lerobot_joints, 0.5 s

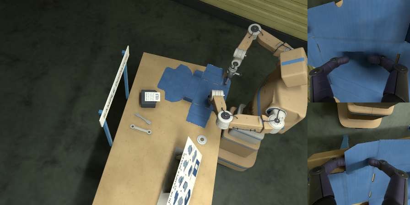R joints 92 30 -109 115 -61 -6 84, 327 -153 804, 0 20 -98, 2 98 20, 40, tips 0 -29 130, 0 28 130. L joints 86 21 -100 92 -56 2 70, 396 61 816, 0 -40 -92, 1 92 -40, 39, tips 0 27 130, 0 -28 131. Torso joints 459. Base. Camera 556 1095 2525, 13 -43 -89, -92 -38 6
{"right_j1.pos": 92.4, "right_j2.pos": 29.6, "right_j3.pos": -108.9, "right_j4.pos": 115.2, "right_j5.pos": -61.4, "right_j6.pos": -6.2, "right_j7.pos": 84.0, "right_grip.pos": 32, "right_thumb_x.pos": 0.0, "right_thumb_y.pos": -28.7, "right_thumb_z.pos": 129.8, "right_index_x.pos": 0.0, "right_index_y.pos": 28.0, "right_index_z.pos": 130.3, "left_j1.pos": 86.2, "left_j2.pos": 20.9, "left_j3.pos": -99.7, "left_j4.pos": 92.4, "left_j5.pos": -56.4, "left_j6.pos": 1.8, "left_j7.pos": 70.3, "left_grip.pos": 31, "left_thumb_x.pos": 0.0, "left_thumb_y.pos": 27.2, "left_thumb_z.pos": 129.6, "left_index_x.pos": 0.0, "left_index_y.pos": -28.2, "left_index_z.pos": 130.7, "t1.pos": 459.4, "forward.pos": 0.0, "left.pos": 0.0, "turn_left.pos": 0.0}

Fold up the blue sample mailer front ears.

{"right_j1.pos": 90.9, "right_j2.pos": 36.2, "right_j3.pos": -105.6, "right_j4.pos": 117.9, "right_j5.pos": -55.3, "right_j6.pos": -4.6, "right_j7.pos": 79.4, "right_grip.pos": 32, "right_thumb_x.pos": 0.0, "right_thumb_y.pos": -29.3, "right_thumb_z.pos": 130.4, "right_index_x.pos": 0.0, "right_index_y.pos": 28.3, "right_index_z.pos": 130.4, "left_j1.pos": 84.8, "left_j2.pos": 21.9, "left_j3.pos": -99.9, "left_j4.pos": 92.0, "left_j5.pos": -54.5, "left_j6.pos": 2.1, "left_j7.pos": 68.2, "left_grip.pos": 35, "left_thumb_x.pos": 0.0, "left_thumb_y.pos": 33.6, "left_thumb_z.pos": 132.8, "left_index_x.pos": 0.0, "left_index_y.pos": -28.4, "left_index_z.pos": 130.2, "t1.pos": 459.0, "forward.pos": 0.1, "left.pos": 0.2, "turn_left.pos": 0.0}
